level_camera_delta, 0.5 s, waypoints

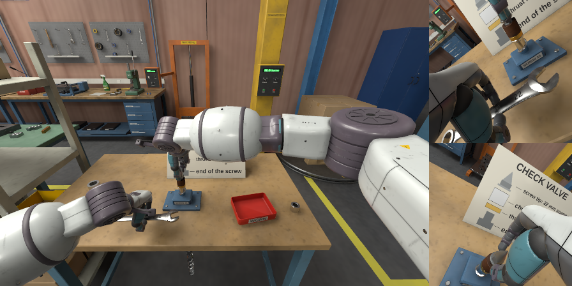R -139 430 558, -3 100 -1, 14 2 99, 16, tips 21 33 153, 23 83 154, 9 54 93. L -256 543 420, -6 100 2, 6 2 -100, 6, tips 25 -39 133, 26 -77 135, 9 -55 79. Base. Camera 595, 0 47 88, 100 0 0

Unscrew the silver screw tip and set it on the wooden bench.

R499499500500532498488t502510499i502491499m500500499 L500499500500500500494t501490496i502510496m500500500 B500500500
